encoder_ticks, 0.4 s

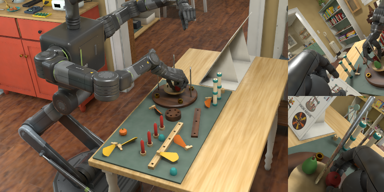R joints 95 12 -96 101 48 -54 78, 480 140 84, -1 25 -97, 87 48 12, 24, tips 15 27 124, 23 67 125, 5 65 125, -10 43 56, -22 42 50. L joints 117 98 -95 89 148 -73 -60, 402 452 260, 25 -46 -85, -55 66 -51, 15, tips 15 -26 124, 16 -68 125, 6 -44 74, -10 -40 66, -21 -39 60. Torso joints 212. Base. Camera 1084 -1247 955, -42 74 -52, 89 45 -8
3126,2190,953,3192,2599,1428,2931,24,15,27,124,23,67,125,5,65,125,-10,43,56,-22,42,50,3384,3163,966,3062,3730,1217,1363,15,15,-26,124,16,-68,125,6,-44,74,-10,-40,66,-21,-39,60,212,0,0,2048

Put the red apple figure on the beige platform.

3146,2187,936,3135,2707,1541,2766,9,15,40,121,23,61,124,6,59,123,-10,43,56,-21,42,51,3385,3163,969,3063,3729,1216,1366,14,15,-26,124,15,-68,125,6,-44,74,-10,-40,66,-21,-39,59,211,0,0,2048
